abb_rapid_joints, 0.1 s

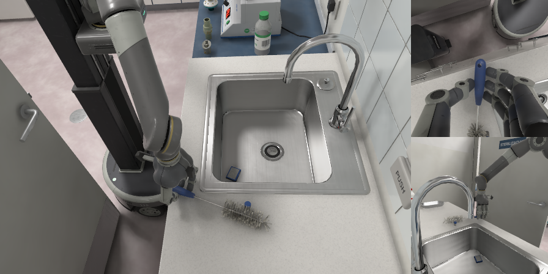R joints 59 54 -6 78 -11 58 -151, 348 -576 45, -4 1 -100, 34 94 0, 19, tips 0 -21 175, 30 20 177, 0 21 177, -30 18 178. Torso joints 887. Camera 536 -997 864, -11 60 -80, 99 6 -10
MoveAbsJ [58.6,54.2,-6.4,78.5,-10.8,57.7,-150.8], vmax, fine, tool0;
g_MoveTo 18.7;
Set_thumb [0.0,-21.4,175.2];
Set_index [30.3,20.0,177.4];
Set_middle [0.0,20.6,177.1];
Set_ring [-30.3,18.0,177.7];
Set_torso [886.6];

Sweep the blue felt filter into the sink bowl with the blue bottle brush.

MoveAbsJ [57.4,52.7,-6.2,81.6,-10.3,55.9,-149.2], vmax, fine, tool0;
g_MoveTo 4.0;
Set_thumb [0.0,-0.8,166.2];
Set_index [30.3,7.4,172.6];
Set_middle [0.0,13.7,175.1];
Set_ring [-30.3,5.1,172.8];
